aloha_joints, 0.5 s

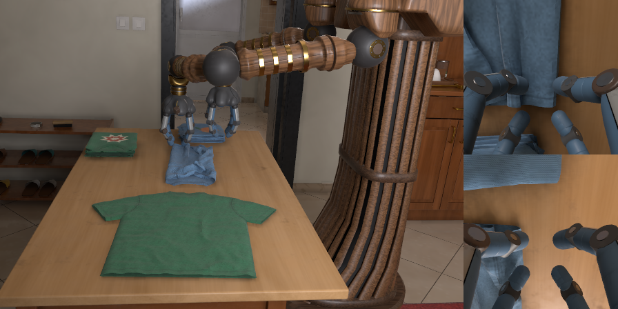R joints 45 74 -96 133 74 -96 -47, 475 -111 77, 0 0 -100, -70 72 0, 47, tips 0 -34 179, 34 0 179, 0 33 179, -34 0 179. L joints 11 82 -97 89 81 -83 -60, 643 -116 38, 0 0 -100, 75 66 0, 48, tips 0 34 179, 33 0 179, 0 -34 179, -33 0 179. Torso joints 249. Base. Camera 661 1616 584, -13 -94 -33, -99 11 5
[0.188, 1.425, -1.695, 1.554, 1.421, -1.441, -1.040, 0.25, 0.000, 0.034, 0.179, 0.033, 0.000, 0.179, 0.000, -0.034, 0.179, -0.033, 0.000, 0.179, 0.786, 1.300, -1.675, 2.317, 1.296, -1.683, -0.812, 0.24, 0.000, -0.034, 0.179, 0.034, 0.000, 0.179, 0.000, 0.033, 0.179, -0.034, 0.000, 0.179, 0.249, 0.000, 0.000, 0.000]

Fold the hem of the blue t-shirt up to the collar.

[0.190, 1.416, -1.700, 1.554, 1.412, -1.434, -1.040, 0.25, 0.000, 0.033, 0.179, 0.033, 0.000, 0.179, 0.000, -0.034, 0.179, -0.034, 0.000, 0.179, 0.780, 1.297, -1.678, 2.311, 1.291, -1.680, -0.812, 0.25, 0.000, -0.034, 0.179, 0.034, 0.000, 0.179, 0.000, 0.033, 0.179, -0.034, 0.000, 0.179, 0.249, 0.000, 0.000, 0.000]
